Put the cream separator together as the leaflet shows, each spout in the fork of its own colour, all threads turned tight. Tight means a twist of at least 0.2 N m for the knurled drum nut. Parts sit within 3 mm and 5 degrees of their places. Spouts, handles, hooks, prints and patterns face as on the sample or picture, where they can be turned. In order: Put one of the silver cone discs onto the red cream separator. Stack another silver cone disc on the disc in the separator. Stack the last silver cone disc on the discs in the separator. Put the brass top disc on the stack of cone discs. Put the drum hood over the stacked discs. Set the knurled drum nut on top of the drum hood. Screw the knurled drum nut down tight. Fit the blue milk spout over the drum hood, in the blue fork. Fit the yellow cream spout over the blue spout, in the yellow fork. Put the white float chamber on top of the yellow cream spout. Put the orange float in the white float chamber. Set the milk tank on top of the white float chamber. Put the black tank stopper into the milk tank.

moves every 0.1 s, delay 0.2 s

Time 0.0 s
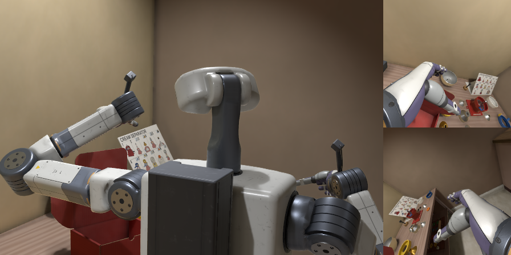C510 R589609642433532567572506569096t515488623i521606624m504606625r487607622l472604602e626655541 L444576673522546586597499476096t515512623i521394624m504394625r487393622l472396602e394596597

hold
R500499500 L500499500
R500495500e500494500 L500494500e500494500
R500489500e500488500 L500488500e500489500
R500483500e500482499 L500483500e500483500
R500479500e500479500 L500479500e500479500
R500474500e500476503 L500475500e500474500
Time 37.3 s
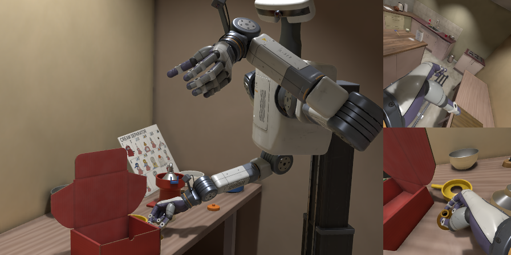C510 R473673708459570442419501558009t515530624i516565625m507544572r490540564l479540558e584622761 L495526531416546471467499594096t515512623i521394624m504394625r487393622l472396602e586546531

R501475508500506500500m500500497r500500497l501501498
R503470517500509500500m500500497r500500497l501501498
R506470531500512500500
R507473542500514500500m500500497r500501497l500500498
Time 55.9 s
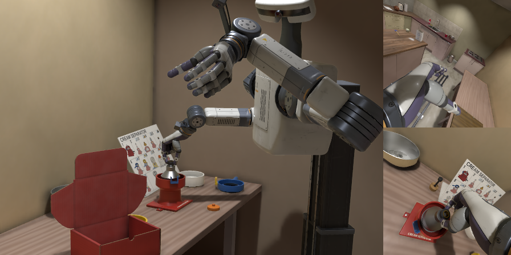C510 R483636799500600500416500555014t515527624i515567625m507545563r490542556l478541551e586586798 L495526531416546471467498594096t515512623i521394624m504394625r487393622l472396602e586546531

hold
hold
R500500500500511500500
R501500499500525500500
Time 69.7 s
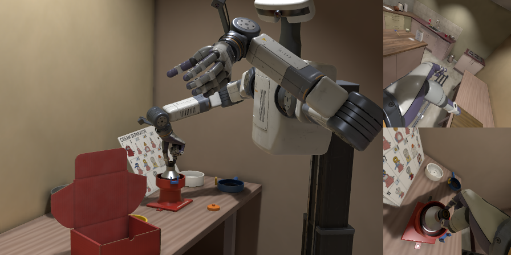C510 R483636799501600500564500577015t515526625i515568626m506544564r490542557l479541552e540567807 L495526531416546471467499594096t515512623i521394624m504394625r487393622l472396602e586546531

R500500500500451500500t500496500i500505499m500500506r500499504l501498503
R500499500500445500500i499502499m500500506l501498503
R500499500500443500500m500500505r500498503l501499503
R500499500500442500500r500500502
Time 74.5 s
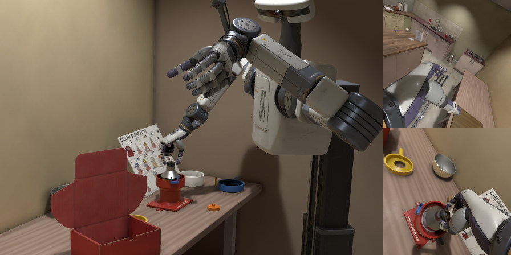C510 R483637799500600500405501469019t515523624i515571626m506543574r490540565l479539559e559528810 L495526531416546471467498594096t515512623i521394624m504394625r487393622l472396602e586546531

Rt499504500i500499500
R500500499500499500500t500503499i501494498
R500500500t501509498i502490497m500500498r500501498l500501498
Rt501514496i502485496m500500497r500500497l501501497
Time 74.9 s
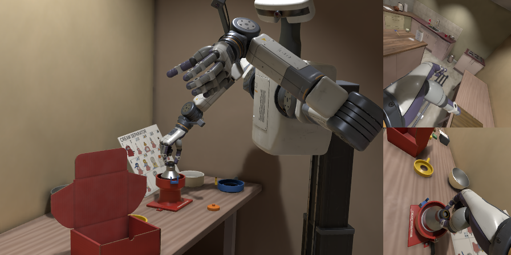C510 R483637799500600501415501447015t515525625i515568626m506543574r490540565l479539559e558530811 L495526531416546471467499594096t515512623i521394624m504394625r487393622l472396602e586546531

R500500500500505500500m500500497r500500497
R500499500500516500500t501514496m500500497r500500497l501501498
R500499500500530500500m500500497r500500497l501500498
R499499500500543500500i502486496m500500497l500500498
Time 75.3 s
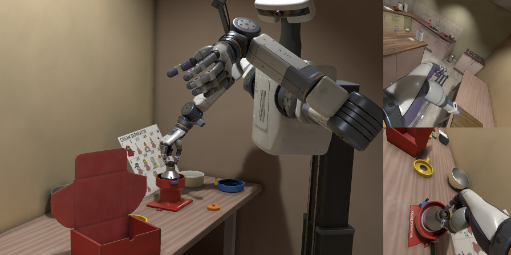C510 R483637799500600500412500452014t515526624i515566625m506543571r490540562l479540556e558528810 L495526531416546471467499594096t515512623i521394624m504394625r487393622l472396602e586546531

R499499499500551501500m500500497r500500497l500500498
R499500500500555501500
R499500500501557500500t503515496m500500497r500501497l500501498
R499500500501557499500
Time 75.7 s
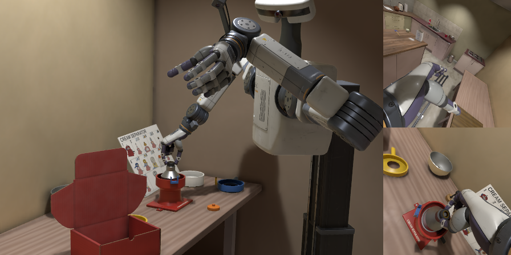C510 R483637799500600500400500503014t514526624i516566625m506543568r490540560l479540554e554522808 L495526531416546471467499594096t515512623i521394624m504394625r487393622l472396602e586546531

R500500500500557500500
R500500500500558500500m500501498r500501499l500501499
R500500499500557499500
R500500499500557499500
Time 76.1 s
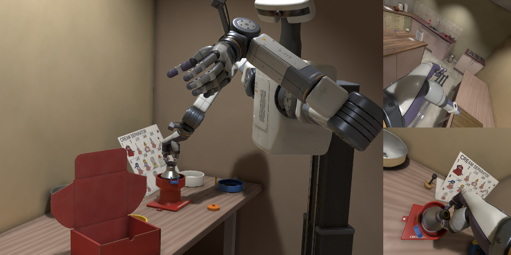C510 R483637799500600500435500576014t515526624i516566625m506543565r490541557l478541552e548528809 L495526531416546471467499594096t515512623i521394624m504394625r487393622l472396602e586546531

R500500499500558500500m500501499r499501499
R499500499500558500500
R499500499500553499500t501509498i500492498r500501500
R499500499500542499500t500501500i500499500m500499500r501500500
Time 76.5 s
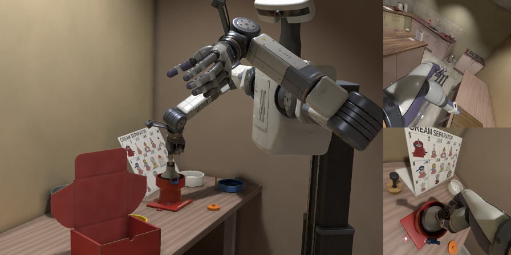C510 R483637799500600500512500599014t516526624i516566625m506545563r490542556l478542551e544550811 L495526531416546471467499594096t515512623i521394624m504394625r487393622l472396602e587546531

R499499499500524500500t500498500i500502500m500499501
R500499499500499500500t500496500i501503500r500499500
R500500499500476500500t500495500i500503500
R500500500500457500500t500497500i500502500
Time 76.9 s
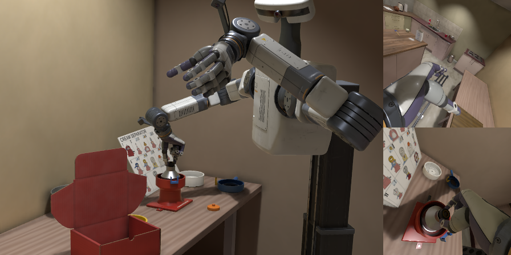C510 R483637799500600500565500576016t516525624i515568626m506544563r491542556l478542551e539565808 L495526531416546471467499594096t515512623i521394624m504394625r487393622l472396602e586546531

R500500501500447500500
R500499500500443500500i500502500m500500502r500499502l500499501
R500500500500442500500t500499500m500499506l501498503
R500500500500442500500m500499507r500499506l501498506e513441498
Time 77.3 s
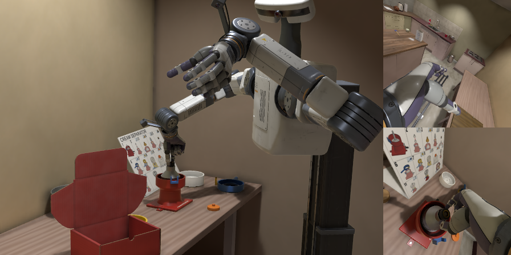C510 R483637799500600500519500598021t516521624i515571626m506544564r490541556l478542551e543554810 L495526531416546471467498594096t515512623i521394624m504394625r487393622l472396602e586546531

R500499499499443501500m500500506r500499504
R499499500499444501500m500500505
R500499500500443500500r500500502l500500502
R500500500500443500500l500500502
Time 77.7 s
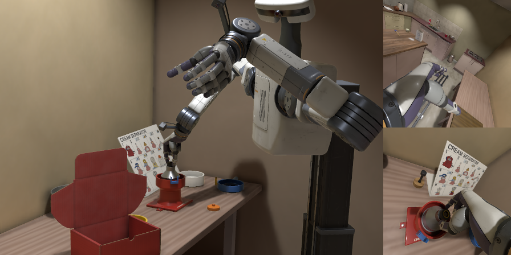C510 R482637799500600501440500580022t516521624i515573626m506543571r491540562l479539556e548530810 L495526531416546471467498594096t515512623i521394624m504394625r487393622l472396602e586546531

R500500501499442500500r500500502
R501500501499442500500r500500502
R502500502499447500500t499504501i499495500r499500502l500500501
R501501502500458500500
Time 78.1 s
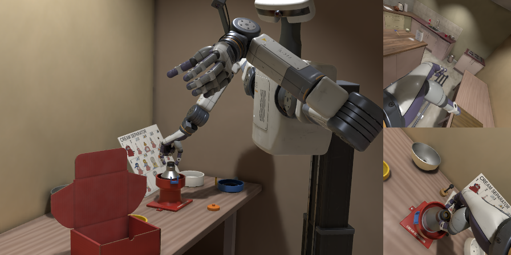C510 R482637799500600501401500511023t516521624i516573626m506543574r491540564l479539559e553521808 L495526531416546471467498594096t515512623i521394624m504394625r487393622l472396602e586546531

R499500501500476500500t500504500i500494500
R498500500499500500500t500506500
R499500499499523500500t500506500i500499500
R500499499500539500500t500503499i500496499
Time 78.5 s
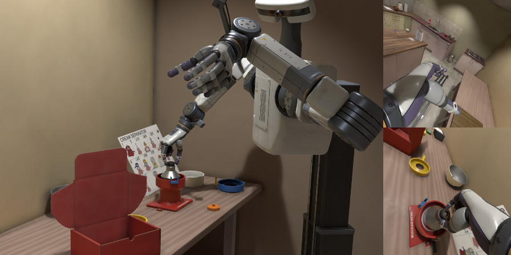C510 R483637799500600501412500452017t515524625i515570626m506543574r490540565l478539560e559529811 L495526531416546471467499594096t515512623i521394624m504394625r487393622l472396602e587546531

R499499499500547500500t502508498i501491498m500500499r500501499l501500498
R498500500500553501500t503513496i502485496m500500497r500500497
R498501500500556500500t503515496i502485496l501500497
R499500500501558500500t503516496i502486496m500500497r500500497
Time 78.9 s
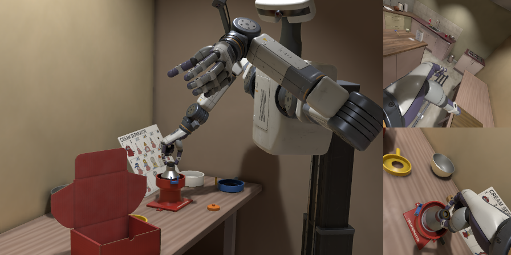C510 R483637799500600500400500498015t514526625i515568626m506543573r490540565l479539559e554522809 L496526531416546471467499594096t515512623i521394624m504394625r487393622l472396602e586546531

R500500500501558500500m500500497r500500497l501500497
R501500500500558500500m500500497
R500500499500557500500m500500497r500500497l500500498
R500500499500558499500t502516496m500500497r500501497l500500498
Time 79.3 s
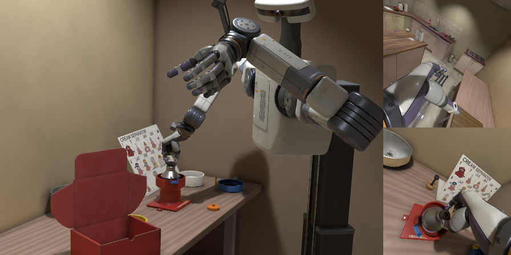C510 R483637799499600501430499571014t514525624i515565625m507543570r490540562l479539556e547526809 L495526531416546471467499594096t515512623i521394624m504394625r487393622l472396602e586546531

R500500499500558499500
R500501499500559500500m500500497r500501498l500501498
R500501499500556500500t501512497i501489497m500500498e482551491
R499500498500546500500t500504499i500496499m500500501r500500501l501500500
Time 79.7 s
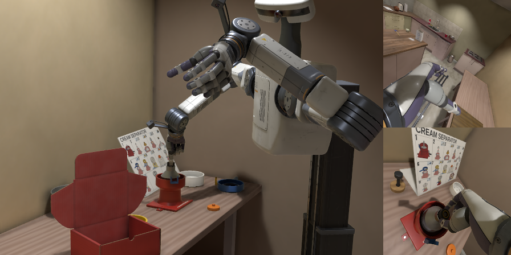C510 R483637799500600500504500600014t515526624i515566625m507543566r490540558l479539553e544549811 L495526531416546471467499594096t515512623i521394624m504394625r487393622l472396602e586546531

R499500498500531499500t500499500i500501500l500499501
R500500499500507500500t500496500i501502500
R500500500500483500500t500494500i501504500
R500500500500462500500i500505500m500500504r500500502l500500503
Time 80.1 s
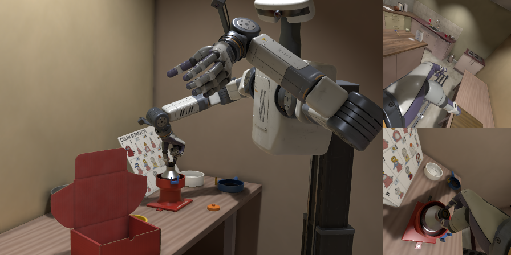C510 R483637799501600500566500575016t515525624i515569626m507543566r490540559l478540553e539564808 L495526531416546471467499594096t515512623i521394624m504394625r487393622l472396602e586546531

R500500500500449500500m500500506r500500504
R500499500500443500500i499502500m500500506r500500504l501499503
R500499500500443500500m500500504r500500504l501499503
R500500500499442500500r500500502l501500502
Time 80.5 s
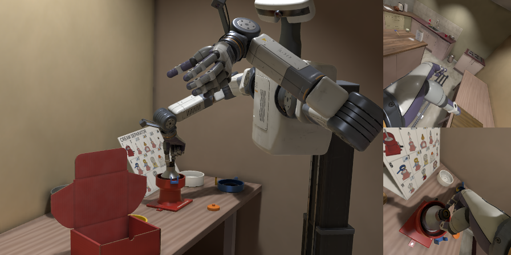C510 R483637799500600500525499597023t515520624i515573626m507543570r490540561l478539555e542555810 L495526531416546471467498594096t515512623i521394624m504394625r487393622l472396602e586546531

R500500500499442500500r500500502
R499499500499443501500m499501501r500500502l500500501
R499499499499443501500l500500501
R500499500500442500500
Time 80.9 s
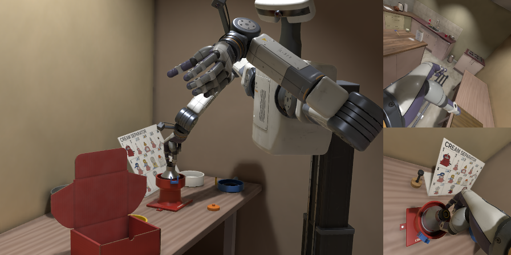C510 R483637799501600501437500578023t515520624i515574626m507543573r490540565l479539558e548527809 L495526531416546471467498594096t515512623i521394624m504394625r487393622l472396602e586546531

R501499501500443500500
R501500501499444500500
R502501502499447499500t500504500i500494500
R501501502500455500500t500505500e516525507
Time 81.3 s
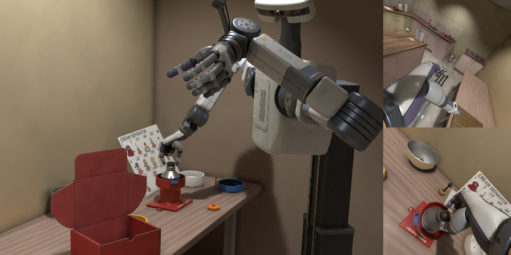C510 R482637799500600501401500516024t515520624i515574626m506544574r490540566l479539559e551521808 L495526531416546471467498594096t515512623i521394624m504394625r487393622l472396602e586546531

R499500501500467500500i500494500
R498500499499490500500t500504500
R499500499499515500500t500504500i500499499
R500499499500537500500t500502500i500496499
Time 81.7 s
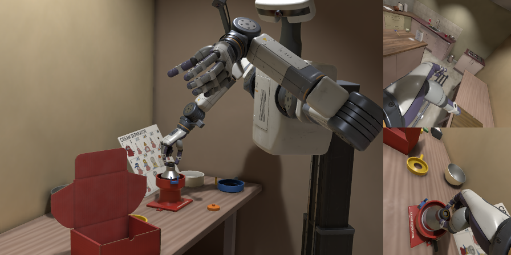C510 R483637799500600501412501453017t515524624i515570626m506544574r490540566l479539559e558529811 L495526531416546471467499594096t515512623i521394624m504394625r487393622l472396602e586546531

R499499499500550501500t501507498i501491498m500500498r500500498l500501499
R499500499500556501500t502512497i502486497m500500497r500500497l501500497
R499500500500558500500t502514496i502486496m500500497l501500497
R499500500500558500500t502515496m500500497r500500497l501501497
